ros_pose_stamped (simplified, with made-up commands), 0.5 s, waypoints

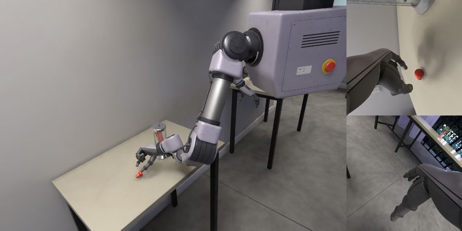R 587 -185 134, 6 1 -100, -56 -82 -4, 96, tips 15 -12 123, 26 105 124, 5 106 125, -16 106 122, -40 102 103. L 235 594 59, -33 74 -59, -91 -41 0, 28, tips 15 -17 124, 23 -76 126, 5 -44 75, -11 -40 66, -27 -38 60. Base. Camera -656 560 763, 88 -16 -45, -21 -97 -8
right_pose: {position: {x: 0.5871, y: -0.1852, z: 0.1338}, orientation: {x: -0.955, y: 0.296, z: -0.028, w: 0.014}}
right_gripper: {position: 0.0960}
right_thumb: {thumb_x: 0.0150, thumb_y: -0.0121, thumb_z: 0.1231}
right_index: {index_x: 0.0259, index_y: 0.1054, index_z: 0.1244}
right_middle: {middle_x: 0.0050, middle_y: 0.1063, middle_z: 0.1253}
right_ring: {ring_x: -0.0161, ring_y: 0.1062, ring_z: 0.1217}
right_little: {little_x: -0.0397, little_y: 0.1020, little_z: 0.1032}
left_pose: {position: {x: 0.2350, y: 0.5945, z: 0.0588}, orientation: {x: -0.748, y: 0.484, z: 0.381, w: 0.246}}
left_gripper: {position: 0.0277}
left_thumb: {thumb_x: 0.0151, thumb_y: -0.0170, thumb_z: 0.1244}
left_index: {index_x: 0.0231, index_y: -0.0758, index_z: 0.1258}
left_middle: {middle_x: 0.0050, middle_y: -0.0436, middle_z: 0.0745}
left_ring: {ring_x: -0.0113, ring_y: -0.0399, ring_z: 0.0661}
left_little: {little_x: -0.0271, little_y: -0.0378, little_z: 0.0596}
base: {forward: 0.0000, left: 0.0000, turn_left: 0.000}

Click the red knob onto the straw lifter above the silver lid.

left_pose: {position: {x: 0.2349, y: 0.5935, z: 0.0281}, orientation: {x: -0.749, y: 0.484, z: 0.380, w: 0.245}}
left_gripper: {position: 0.0273}
left_thumb: {thumb_x: 0.0150, thumb_y: -0.0174, thumb_z: 0.1244}
left_index: {index_x: 0.0230, index_y: -0.0763, index_z: 0.1259}
left_middle: {middle_x: 0.0050, middle_y: -0.0434, middle_z: 0.0743}
left_ring: {ring_x: -0.0113, ring_y: -0.0399, ring_z: 0.0662}
left_little: {little_x: -0.0274, little_y: -0.0379, little_z: 0.0589}
